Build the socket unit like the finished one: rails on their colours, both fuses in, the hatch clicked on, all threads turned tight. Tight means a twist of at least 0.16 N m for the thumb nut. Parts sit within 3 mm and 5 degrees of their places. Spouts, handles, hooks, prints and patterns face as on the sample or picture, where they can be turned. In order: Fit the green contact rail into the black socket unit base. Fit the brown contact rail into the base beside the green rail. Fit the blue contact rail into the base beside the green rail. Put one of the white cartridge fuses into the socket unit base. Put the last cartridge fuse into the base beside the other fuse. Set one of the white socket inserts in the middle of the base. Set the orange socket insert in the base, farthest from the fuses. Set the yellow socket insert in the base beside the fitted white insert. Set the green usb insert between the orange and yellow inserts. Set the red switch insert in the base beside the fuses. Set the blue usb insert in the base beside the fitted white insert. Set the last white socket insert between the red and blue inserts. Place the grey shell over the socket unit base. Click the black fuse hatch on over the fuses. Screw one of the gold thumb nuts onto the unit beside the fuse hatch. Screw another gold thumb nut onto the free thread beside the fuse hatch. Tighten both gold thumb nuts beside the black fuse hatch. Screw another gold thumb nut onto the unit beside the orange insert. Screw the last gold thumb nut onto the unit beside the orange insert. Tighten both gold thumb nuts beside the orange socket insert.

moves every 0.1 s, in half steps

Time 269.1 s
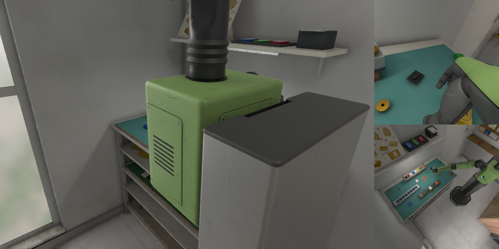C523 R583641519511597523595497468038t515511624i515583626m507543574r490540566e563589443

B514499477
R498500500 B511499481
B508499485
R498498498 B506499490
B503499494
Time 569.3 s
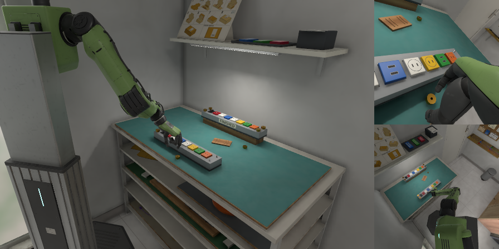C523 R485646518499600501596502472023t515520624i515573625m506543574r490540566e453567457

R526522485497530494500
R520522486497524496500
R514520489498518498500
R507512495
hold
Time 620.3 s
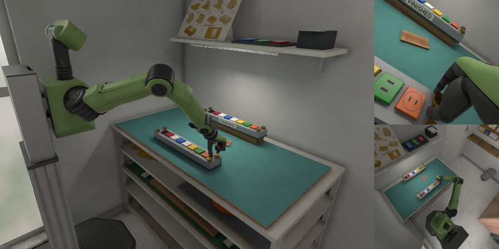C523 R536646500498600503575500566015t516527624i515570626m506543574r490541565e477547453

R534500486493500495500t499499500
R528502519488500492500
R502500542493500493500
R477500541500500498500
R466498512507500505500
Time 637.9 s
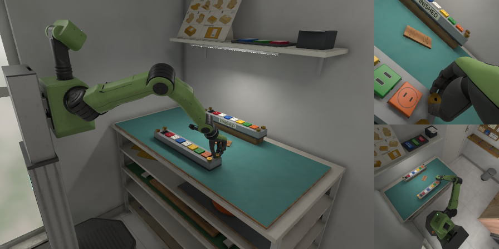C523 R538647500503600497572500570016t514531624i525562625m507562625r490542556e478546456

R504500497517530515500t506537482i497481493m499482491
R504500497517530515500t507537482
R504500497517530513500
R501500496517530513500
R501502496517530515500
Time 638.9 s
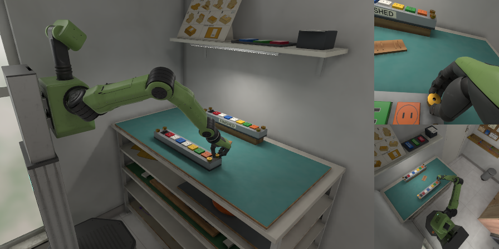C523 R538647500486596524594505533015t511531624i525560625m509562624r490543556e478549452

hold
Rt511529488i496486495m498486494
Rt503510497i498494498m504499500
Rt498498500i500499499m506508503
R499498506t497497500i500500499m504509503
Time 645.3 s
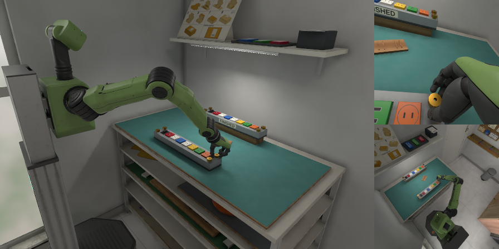C523 R538647500486597522593505536028t513524625i525567625m506566623r490540566e478548453

R497498507483470485500m500502501
R497500505483470485500t501501500m500502501
R496500503483472485500
R496500503483470487500i500501500
R497498505483470487500
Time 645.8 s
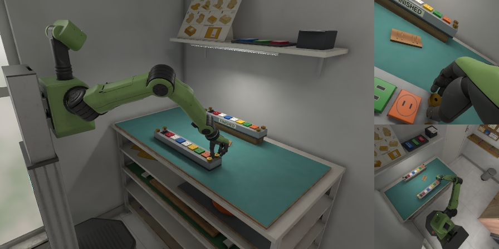C523 R538647501496600504580501560028t514525625i524568625m506568625r490540566e478547455

R497500505483470485500
R494500503485472484500
R496502501485474486500
R498502500490484492500
hold
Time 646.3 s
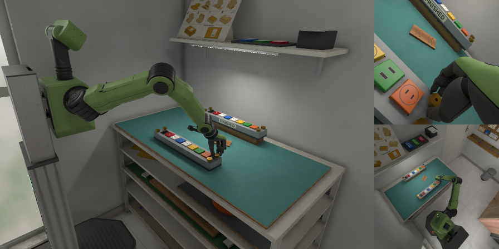C523 R537647501509599491564501577029t514525625i524568625m506568625r490540566e478546457

hold
hold
Rt508500500i498493500m498491500
Rt511503500i498484495m498485493
Rt513519498i498484495m499485493
Ri498484495m501485492
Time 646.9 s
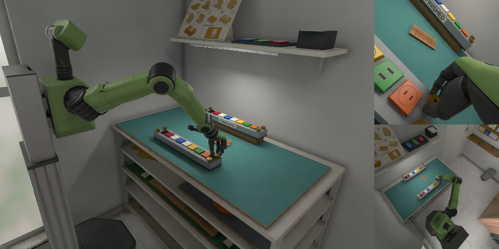C523 R538647501510599491563501578016t523528626i522560623m504558622r490540566e478546457

Rt504516498i498485494m501486492
Rt501515497i498485493
Rt497515497
Rt494516496m502487492
Rt492517496m502487492
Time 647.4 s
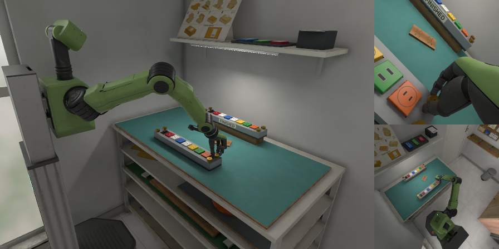C523 R538647501509599491563501577015t524528627i522559623m505557621r490540566e478546458

Rt489518495
Rt487519495m500491495
Rt487520494
Rt492515496i499490496m500493496
Rt500505499i499497499m500497499
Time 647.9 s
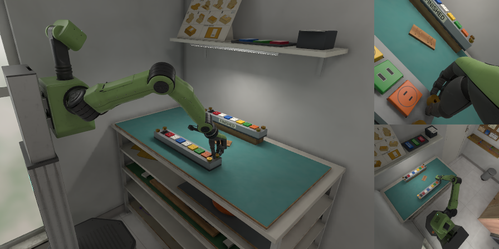C523 R538647501510599491563501577016t517527627i522559623m504558621r490540566e478546458

R493502497t504499500i500501500m501500500
Rt505498500i500502500m501501500
Rt504496500i500503500m500502500
Rt503495500i500503500m500503500
Rt499492498i500509501m501509501
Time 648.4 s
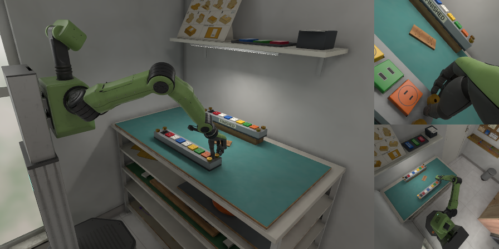C523 R538647501510599491563501577023t520525626i522564623m504562622r490540566e478546457

Rt497495498i501510502m501512502
Rt496497498i501506502m502509503
R500500498500500500500t496501499i501500501m501501502
Rt496502499i501496500m501497501
Rt499503500i500497500
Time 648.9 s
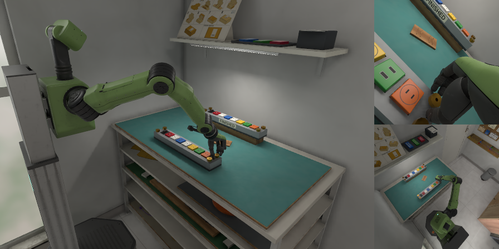C523 R537647501509599491563501578032t514522624i524569625m506569625r490540566e478546457

Rt500503501
Rt501503501i500495500m500495500
R500498500t501504500i500495500m500495500
Rt501506500i500495500m500495500
Ri500500499m500495500
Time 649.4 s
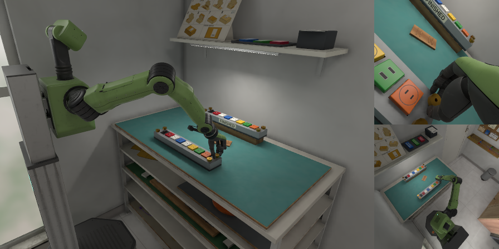C523 R538647501509599491563501578022t515528625i524566626m506564626r490540566e478546457

Rt500502500i500500499m500495500
Rt500507498i499493498m500496498
R500500500t502522492i498485496m499490494r500501498
Rt504535485i497480494m499483491r500500497
Rt505538482i497482494m499481490
Rt503531487i498486495m499484493r500500497
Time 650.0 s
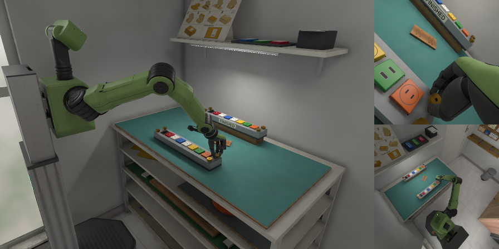C523 R537647501509599491563501578016t515531624i523561625m506563625r490540563e478546457

Rt502526490i499488496m499486494r500500497
Rt503530487i498487495m499484493
Rt502527490i498489496m500486494r500500497
hold
R502498502r500501497
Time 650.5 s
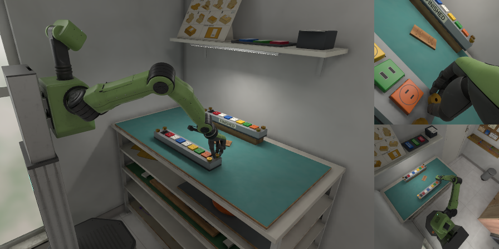C523 R537647501509599491563501578016t515531624i524560625m506563625r490540559e478546457

hold
hold
R502498500507512505500t503533485i497486494m499484492r500501499
R504498497514524512500t504536483i497484494m499482491
R506498497517530515500t504535484r500501499
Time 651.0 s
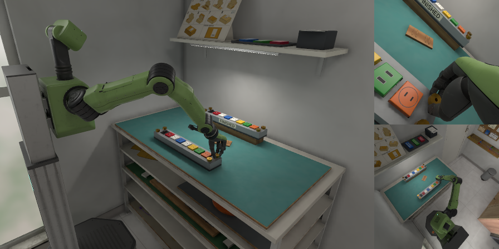C523 R537647501504600495570500572016t514531624i523560625m506562625r490542556e478546456

R506498497517532515500t504528488i498488495m500485493r499501499
R506498497517530513500t505532486i498486494m500484492
R506500497517530513500t507535483i497484493m499482491
R506500497517530515500t509537482i496483493m498481490
R506498497517530515500
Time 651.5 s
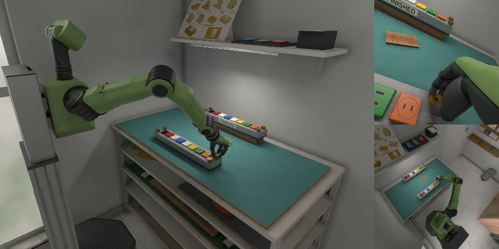C523 R537647501491599512587502550014t510532623i524560625m504562625r489543555e478548454

R508498497517530513500m501481491
R507498495517530513500t512536482i497482492m503482492
R505500495510520508500
hold
hold
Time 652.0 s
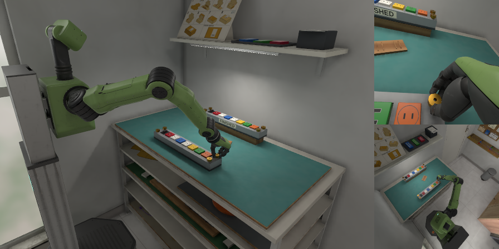C523 R538647500486596524594505533015t510531624i524560625m506561624r489543555e478549452

Rt513537482m499484493
hold
Rt514538481
Rt518517498i497485494m498498501
Rt518518497
R500500500
Rt515521495
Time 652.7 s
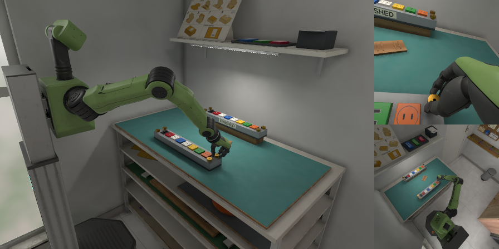C523 R538647500486596524594505533014t525532626i523560625m504560625r489543555e478549453

Rt505514496i498486494
Rt498504500i498488495
Rt493496503i498490496m500502502
hold
R495502497
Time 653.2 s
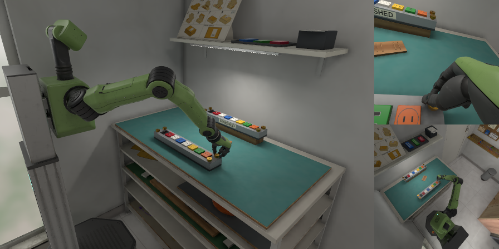C523 R539647501486596524594505533004t530540625i521558624m504559625r489543555e478548453

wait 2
Rt497500500i500495498m500501500
Rt500501500i500501500m499500500
Rt500498500i500502500m500502500
Rt499496500i499502500m500503500
Rt499495500i499502500m500504500
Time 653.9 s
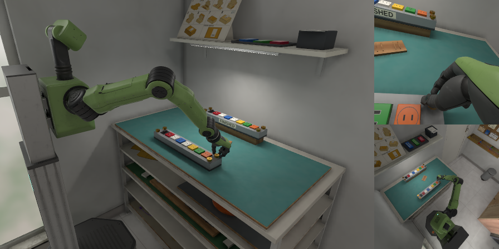C523 R538647500486596524594505533009t531537625i521562625m504561625r489543555e478548453

Rt495487500i500507500m500509500r500499503
Rt491483499i502513500m501513500r501498506
Rt488484499i503512501m502514501r501497507
Rt488495499i502504500m503511501r501499506
R500500502t492502500i501497501m503508502r500500505
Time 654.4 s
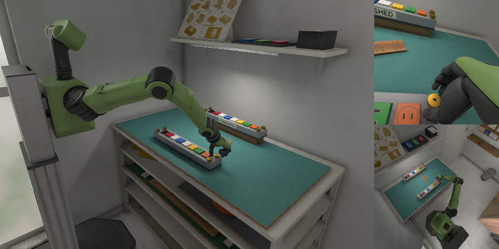C523 R538647500486596524594505533038t518521624i523573625m506575625r490540563e478549453

Rt496505500i500494500m502505502
R500500500m500495500
R498500498500500500500m499491500
hold
hold
Rm500497499
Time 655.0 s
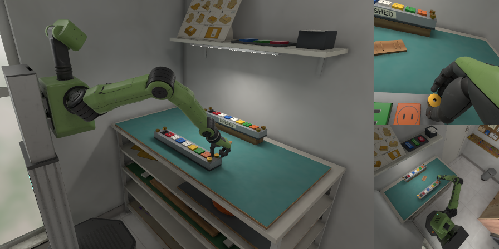C523 R538647500486596524594505533030t515525624i523568625m507571626r490541566e478549453

Rm500496499
hold
Rm499496499
Rm499495499
hold
Rm499494498
hold
R498500500495494497500
R496498503490480492500m500493498
R495496505485472486500
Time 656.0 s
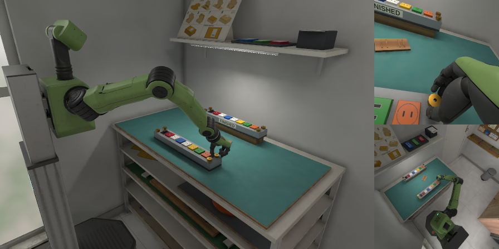C523 R538647500488598518591503541029t515525624i523568625m506570626r490541566e478548453

R497498505483470485500
R497498505483470485500
R497498505483470485500m500502500
R497500505483470487500m500504501
R497500505483470487500m500504501
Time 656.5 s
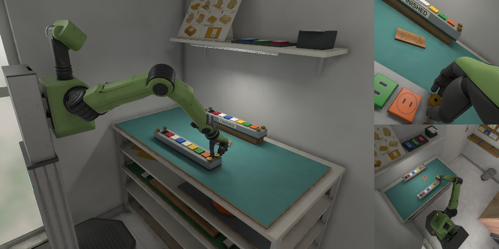C523 R537647501499600501576500565028t515525624i523568625m506567625r490541566e478547455

R496500503483470485500
R496500503483470485500
R498500502488478490500
R498500500495490495500
hold
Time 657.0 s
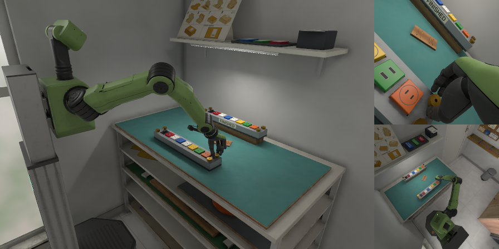C523 R537647501509599491562501578028t515525624i523568625m506568625r490541566e478546457

hold
hold
Rt506499500i498499500m498499500
hold
hold
hold
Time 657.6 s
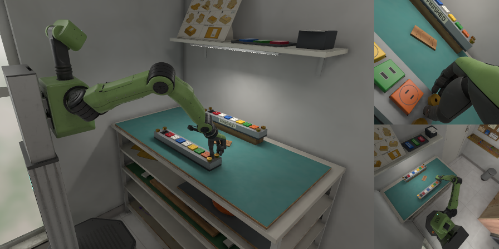C523 R537647501509599491562501578028t521525624i521567625m504568625r490541566e478546457

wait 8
R498500502
hold
hold
R500500500
hold
R502502498
hold
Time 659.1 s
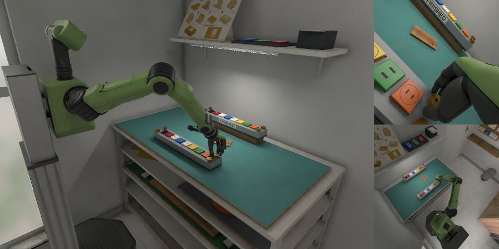C523 R537647501509599491562501578028t521525624i521567625m504568625r490541566e478546457

hold
R500500500
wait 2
Rt497514500i500492500m500491500
Rt500526494i500484495m500485493
Rt501527493i500484495m500485493
Rt502534486i500484495m501485492
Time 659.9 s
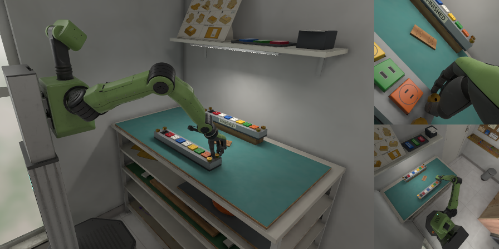C523 R538647501509599491563501578017t521531625i522566626m503560623r490541566e478546457

Rt501534486m501486492
Rt500533486m501486492
Rt499532486
Ri498482494m502487493
Rt498532486m502488493
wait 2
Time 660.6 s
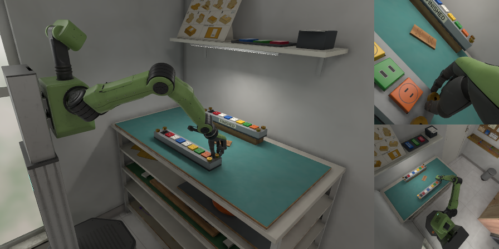C523 R537647500509599491563501578015t521533625i523567626m503559622r490541566e478546456

R499500504505512507500
R501500504512526512500
R501500504517530515500
R502500502517530515500t504532486i499487495
R502500502517530515500t506532486m502486493
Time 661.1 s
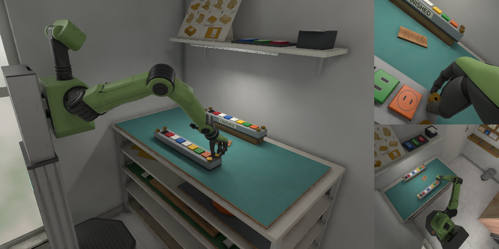C523 R537647500499600501577500564015t518532625i523563625m502560622r490541566e478547456

R502500502517532515500t508532486i498488496
R502500500517532515500t509532486
R502500500517530515500i498489497
R504498501517530515500t509532486
R504498501517530513500
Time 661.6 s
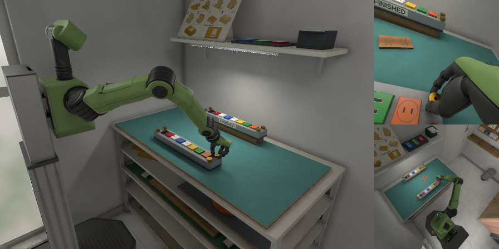C523 R537647500487597519591504541014t519532625i523563625m502558621r490541566e478548453

R502498502510520508500
hold
hold
Rt494522490
Rt494499501i501506500m499508500
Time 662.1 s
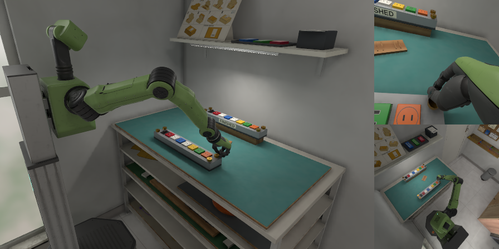C523 R539647501486596524594506533000t529556616i522560625m503555620r490541566e478549453

Rt496498501m499508499
Ri501505500m500508499
Rt496497502m500508498
Rt494498501m499507500
Rt493499501m499504501
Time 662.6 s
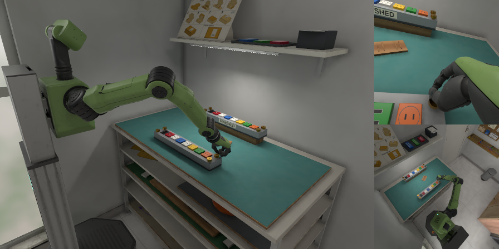C523 R538647501486596524594506533000t527556616i523567625m502567618r490541566e478548453

Rt491499501
Rt491499501m500499501
Rt491499501m500499500
hold
Rt493498501
Rt495497501
Rt496497501
R501502496500500500500t497497502
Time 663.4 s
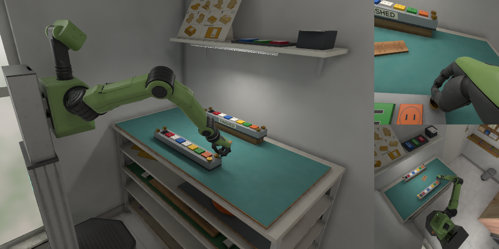C523 R538647501486596524594505533000t523557615i523567625m501568620r490541566e478548453

R503486495502494498500t499497502
R504472497502488498500
R504478497t503498501i499500500m501500502
R500490500t504499501m502498503
R498498502500498500500m502497503
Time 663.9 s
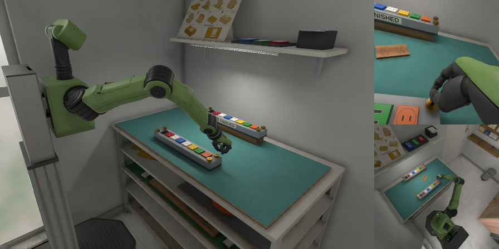C523 R538642500486596524592504539000t524554618i522567625m502567622r490541566e477547450

R498500502t502499500i499500500m502498503
Rm501500502
Rt501500500
R500500500m500500501
Rt489472507i502501500m503502501
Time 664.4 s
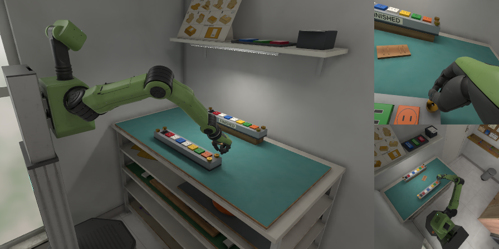C523 R538643501485596524592504539000t526553618i521567625m504566625r490541566e477547450

hold
Rm502502500
Rt497491501
hold
hold
hold
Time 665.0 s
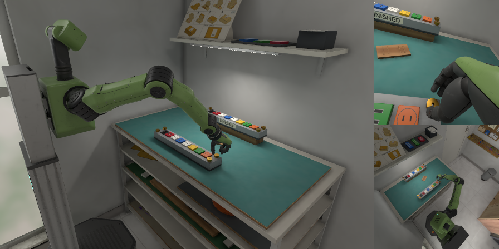C523 R538643500485596524592504539028t515526624i523568625m506569625r490541566e477547450

R498500500493488493500t500499500i500501500m500501500
R494500501487474486500
R494502503483472485500t500499500
R497506505483474485500
R499510504483474485500
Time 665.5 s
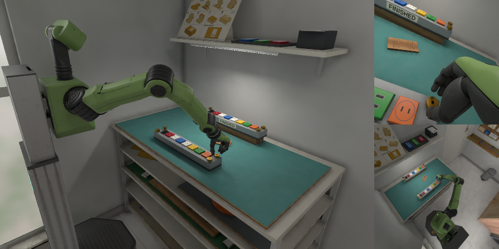C523 R538644500492599511583500556030t515525624i523569625m506569625r490541566e477547452

R497510505483476487500
R496510503483476487500
R496510503483476485500
R496510503483474485500
R496508503483476487500
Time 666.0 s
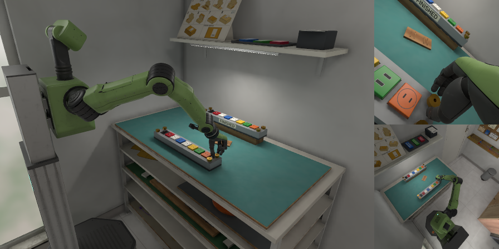C523 R537646501505600495567500574030t515525624i523569625m506569625r490541566e478546456

R498504502490486492500
hold
hold
R500498498t500504500i500497500m500496500
Rt500505500i500496500m500495500
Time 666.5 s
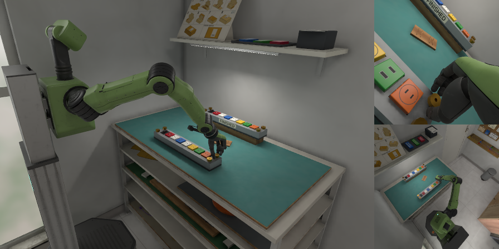C523 R537647501510599491562501578029t515525624i523569625m506569625r490541566e478546457

Rt500505500m500495500
Rt500502500i500496500m500495500
Rt500499500i500496500m500495500
Ri500496500m500497500
Rt500497499i500505500m500506499
